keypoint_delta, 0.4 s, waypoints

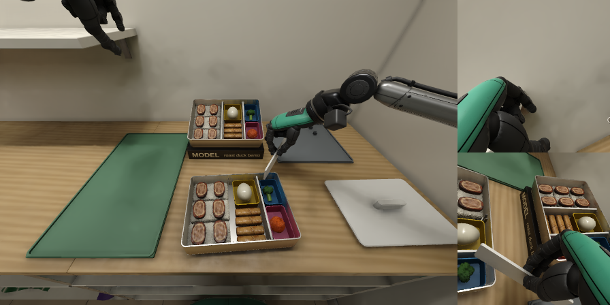R 140 294 330, 0 100 0, -85 0 53, 0, tips 15 40 125, 23 55 125, 6 55 126, -10 41 58, -21 41 53. L -220 34 379, -1 81 59, 1 59 -81, 26, tips 15 -19 125, 15 -75 125, 7 -43 74, -10 -41 66, -21 -39 60. Base. Head 0 34. Camera 400, 0 67 74, 100 0 0

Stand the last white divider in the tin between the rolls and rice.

R418500414501500505496500491t501508497i499495498m500495498r500500501l500500500 L499500500501503497501498504t500500500i500500500m500500500r500500499l500500500 B500500500 E500500
